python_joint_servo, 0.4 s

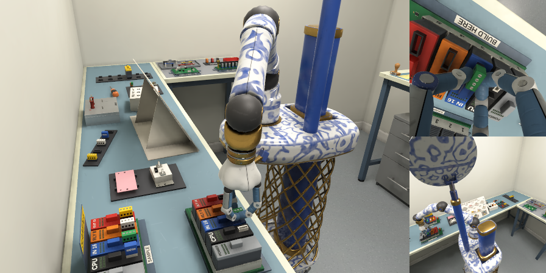R joints -57 47 2 72 -2 62 -30, 359 478 92, 0 -2 -100, 0 100 -2, 7, tips 0 -14 144, 5 9 142, -5 9 142. Torso joints 582. Base. Camera 605 1001 578, -27 -85 -45, -95 30 0
arm.servo_j([-1.001, 0.815, 0.027, 1.262, -0.033, 1.085, -0.531])
arm.gripper.move(0.007)
arm.move_thumb(0.000, -0.014, 0.144)
arm.move_index(0.005, 0.009, 0.142)
arm.move_middle(-0.005, 0.009, 0.142)
torso.move(0.582)
base.move(0.000, 0.000, 0.000)

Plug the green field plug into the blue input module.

arm.servo_j([-0.999, 0.810, 0.030, 1.262, -0.034, 1.097, -0.531])
arm.gripper.move(0.032)
arm.move_thumb(0.000, 0.017, 0.123)
arm.move_index(-0.024, -0.014, 0.112)
arm.move_middle(0.024, -0.014, 0.112)
torso.move(0.581)
